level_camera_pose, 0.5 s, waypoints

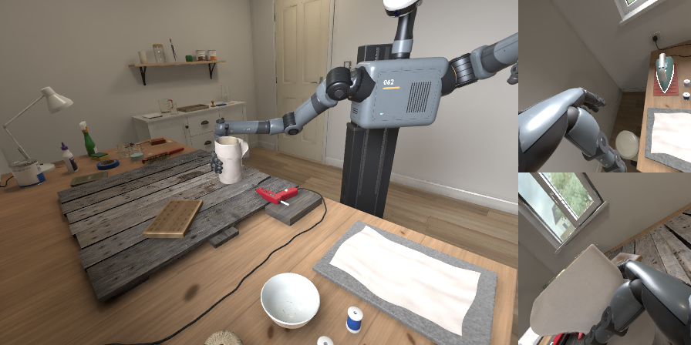R -146 363 940, 67 27 -69, -72 2 -69, 91, tips 16 -12 122, 28 95 124, 6 96 125, -17 95 121. L 490 51 439, 0 100 0, 2 0 100, 96, tips 17 13 122, 29 -106 123, 6 -107 125, -18 -107 121. Camera 1256, -2 41 91, 100 6 0
R464591485567527431428502431091t500500500i500500500m500500500r500500500 L623513360500600500502500600096t500500500i500500500m500500500r500500500

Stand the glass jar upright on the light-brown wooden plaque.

R464586485567527431428502431076t501534505i498478501m500488500r500495501
